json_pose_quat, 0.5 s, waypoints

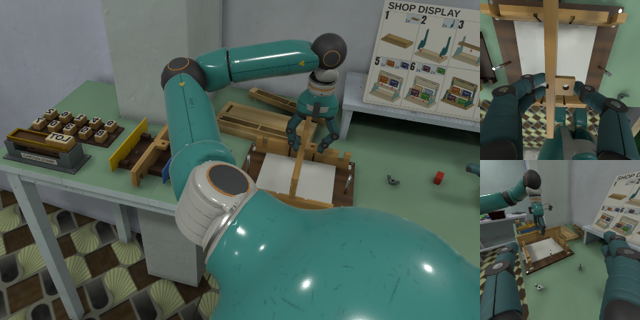R 456 -165 247, 35 93 -7, 94 -35 -1, 126, tips 0 -75 146, 12 74 147, -12 74 147. L 467 183 140, -1 1 -100, 16 -99 -1, 38, tips 0 28 145, 12 -27 146, -12 -27 147. Base. Camera -293 57 691, 72 29 -63, 40 -91 5
{"right": {"position": [0.456, -0.165, 0.247], "rotation": [0.390, -0.603, -0.414, -0.559], "gripper": 0.126, "thumb": [0.000, -0.075, 0.146], "index": [0.012, 0.074, 0.147], "middle": [-0.012, 0.074, 0.147]}, "left": {"position": [0.467, 0.183, 0.140], "rotation": [0.004, -0.997, -0.078, 0.005], "gripper": 0.038, "thumb": [0.000, 0.028, 0.145], "index": [0.012, -0.027, 0.146], "middle": [-0.012, -0.027, 0.147]}, "base": [0.000, 0.000, 0.000]}

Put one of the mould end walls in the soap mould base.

{"left": {"position": [0.483, 0.079, 0.130], "rotation": [0.003, -0.997, -0.078, 0.004], "gripper": 0.023, "thumb": [0.000, 0.010, 0.139], "index": [0.012, -0.013, 0.142], "middle": [-0.012, -0.013, 0.143]}}
